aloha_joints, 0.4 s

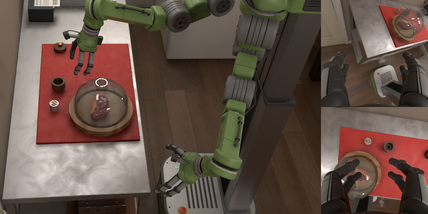R joints -18 9 53 50 39 -119 135, 616 -33 199, 27 6 -96, 21 -98 0, 68, tips 18 -42 146, 18 42 146, -18 42 146, -18 -41 146. L joints 72 -35 82 52 101 -145 77, 325 426 169, 52 -44 -73, -30 -90 33, 126, tips 18 74 147, 18 -74 147, -18 -74 147, -18 74 147. Torso joints 802. Base. Camera 545 1321 1414, -13 -68 -72, -99 8 10
[1.251, -0.618, 1.434, 0.910, 1.758, -2.534, 1.338, 1.00, 0.018, 0.074, 0.147, 0.018, -0.074, 0.147, -0.018, -0.074, 0.147, -0.018, 0.074, 0.147, -0.310, 0.163, 0.924, 0.881, 0.676, -2.077, 2.362, 0.54, 0.018, -0.042, 0.146, 0.018, 0.042, 0.146, -0.018, 0.042, 0.146, -0.018, -0.041, 0.146, 0.802, 0.000, 0.000, 0.000]

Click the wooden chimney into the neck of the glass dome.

[1.253, -0.618, 1.435, 0.909, 1.760, -2.537, 1.338, 1.00, 0.018, 0.074, 0.147, 0.018, -0.074, 0.147, -0.018, -0.074, 0.147, -0.018, 0.074, 0.147, -0.193, 0.211, 0.680, 0.911, 0.474, -1.618, 2.063, 0.54, 0.018, -0.042, 0.146, 0.018, 0.041, 0.146, -0.018, 0.042, 0.146, -0.018, -0.042, 0.146, 0.802, 0.000, 0.000, 0.000]
